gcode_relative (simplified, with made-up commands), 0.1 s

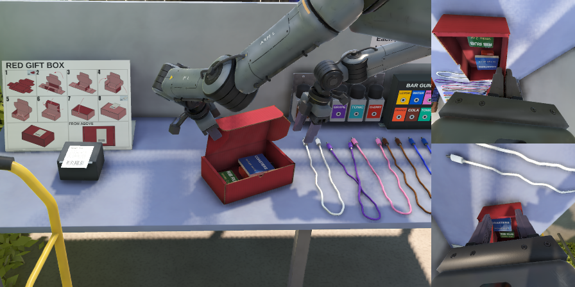R 238 -169 148, 22 9 -97, -81 56 -13, 52. L 455 1 168, -15 -52 -84, 77 -59 22, 8. Base. Camera -160 1140 997, 39 -73 -56, -87 -49 2

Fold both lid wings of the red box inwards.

T1 G91 G1 X17.3 Y-10.5 Z6.2 A1.0 B-2.0 C0.2 S51.6
T2 G91 G1 X0.0 Y0.0 Z0.0 A0.0 B0.0 C0.0 S4.0
